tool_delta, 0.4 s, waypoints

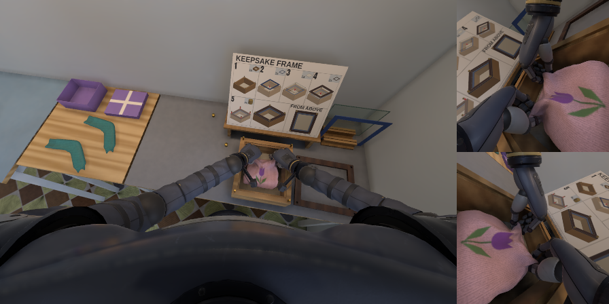R 222 799 306, 3 97 22, -57 -17 81, 0, tips 19 49 124, 21 66 125, 4 51 128, -13 52 121, -27 54 109. L 112 799 322, 5 98 21, -76 17 -62, 3, tips 16 -39 125, 21 -59 126, 4 -55 127, -13 -49 122, -27 -51 110. Base. Head 0 66. Camera 1618, 0 91 41, 100 0 0

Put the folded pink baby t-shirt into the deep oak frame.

R500500500500500500529t496473500i500503501m500516497r500515500l499518500 L500500500500500500530t499518499i499488500m500483498r501484500l499482500 B500500500 E501500
